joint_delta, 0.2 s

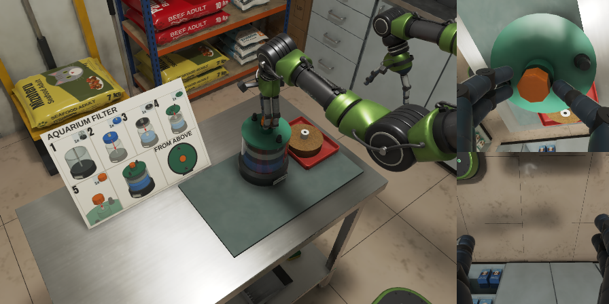R joints 9 41 36 -6 -116 -9, 606 -312 138, 0 0 -100, 100 0 0, 126, tips 0 -75 146, 12 74 147, -12 74 147. L joints -3 36 60 15 -71 150, 705 172 224, -16 9 -98, 84 -52 -18, 43, tips 0 31 146, 12 -29 147, -12 -29 146. Torso joints 845. Base. Camera 165 779 966, 51 -44 -74, -65 -76 0

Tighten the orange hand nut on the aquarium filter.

R500500500500500500500 L497495508481512541500t500500500i500501500m500500500
